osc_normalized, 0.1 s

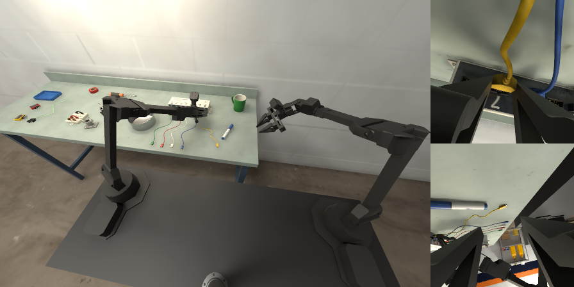R 422 -131 119, -23 75 -62, -95 -30 -1, 37. L 596 237 35, 77 -2 -63, 1 100 -2, 19. Camera -132 12 641, 62 10 -78, 16 -99 0

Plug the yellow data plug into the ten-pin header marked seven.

[0.000, 0.000, 0.000, 0.000, 0.000, 0.000, -0.11, 0.014, 0.000, 0.001, 0.001, 0.000, -0.006, 0.73]
